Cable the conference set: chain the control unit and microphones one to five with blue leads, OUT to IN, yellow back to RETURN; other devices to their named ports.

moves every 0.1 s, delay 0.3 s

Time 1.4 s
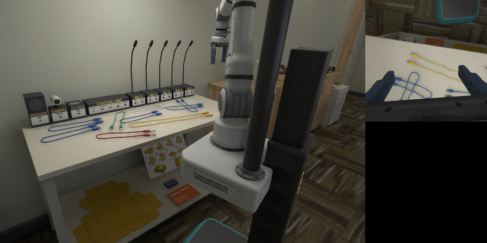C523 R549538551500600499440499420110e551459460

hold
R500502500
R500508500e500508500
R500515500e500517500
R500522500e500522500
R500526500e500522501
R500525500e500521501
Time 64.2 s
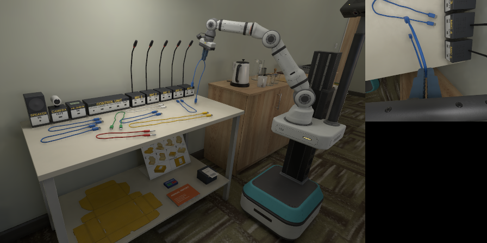C523 R539549638488598518438478575004e632505593

R519539474496501492500
R519539475497501493500
R519540476498500495500
R519540477498500496500
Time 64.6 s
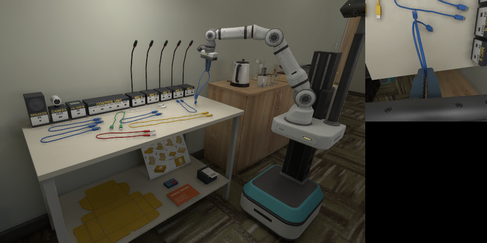C523 R547566626502599512436492576004e634502589

R517541477498500497500
R516542479499500498500
R515542481
R514541482499500499500
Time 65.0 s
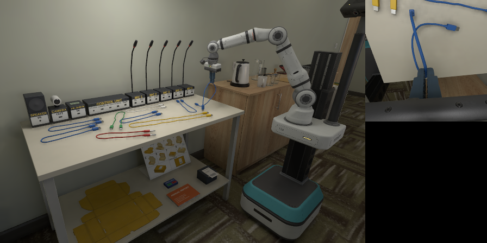C523 R556586615509599510436498577004e636500586

R512541485
R510540487
R508535489
R507531491500500499500
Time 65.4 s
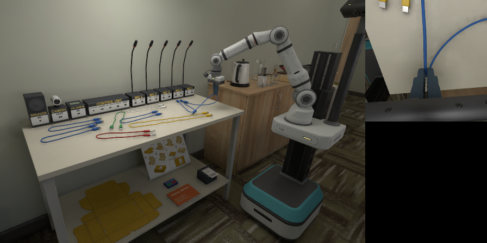C523 R561602609510599509436500577004e636500584

R505527494
R503523495
R503518497
R502514498
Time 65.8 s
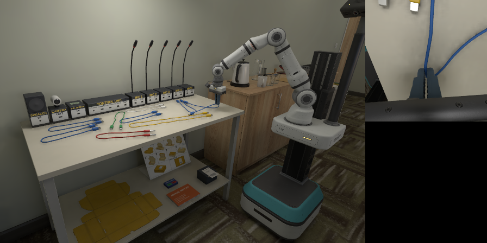C523 R565616605511599509436500577004e632503584

R501509499
R500505500
R500502500
hold
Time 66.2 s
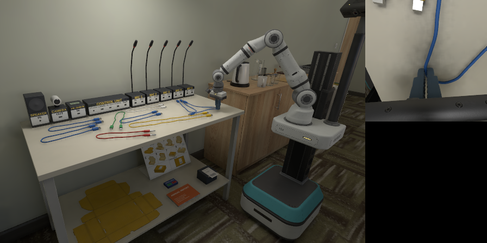C523 R565623604511599509436500577004e629505584

hold
R500500500500500500516
hold
hold
hold
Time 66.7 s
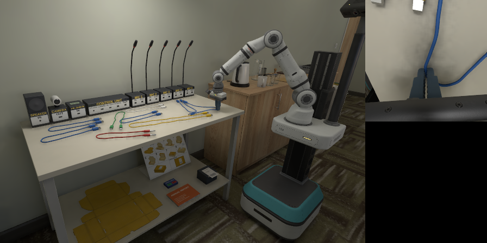C523 R565623604511599509436500577004e629505584

hold
hold
R499495500
R498487499
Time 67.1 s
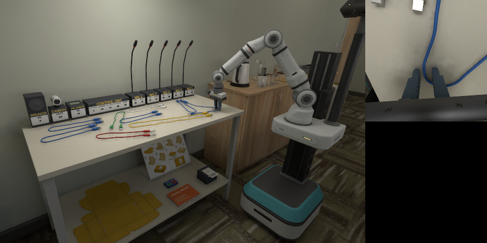C523 R565623604511599509436500577020e629505584

R498478498
R498471497
R498472497
R498478498
R498487499
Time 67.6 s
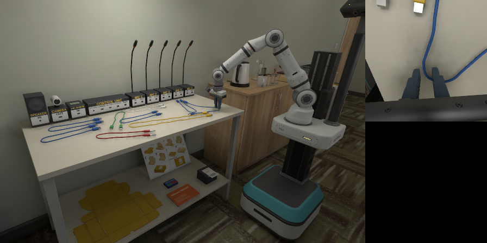C523 R565616603511599509436500577020e632502583

R499495500
hold
hold
B501500500
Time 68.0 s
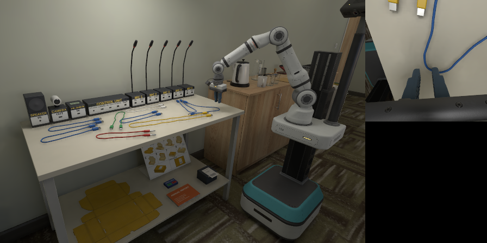C523 R564608603511599509436500577020e635501582

B503500500
B507500500
B510500500
B514500500
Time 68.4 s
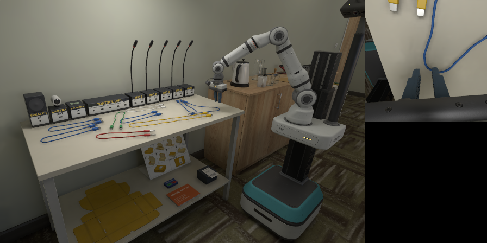C523 R563608602511599509436500577020e634501582

R500499500 B517500500
B521500500
B525500500
B528500500
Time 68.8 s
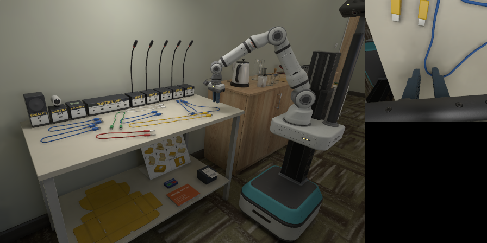C523 R559608599511599509436500577020e630501578

B530500500
B534500499
B537500499
B540500499
